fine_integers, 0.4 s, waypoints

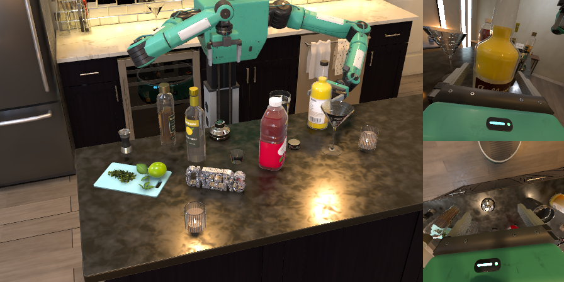R 473 -165 297, 0 0 -100, 0 100 0, 110. L 615 221 137, 45 -89 0, -89 -45 0, 110. Base. Camera 2229 -715 1042, -82 23 -52, 28 96 -2
47295,-16536,29718,3,-31394,23,11000,61497,22134,13726,15404,-9580,15439,11000,0,0,0

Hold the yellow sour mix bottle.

47270,-16539,29716,-1,-31406,6,11000,62505,20143,13761,15429,-9639,15395,7437,1,0,-1
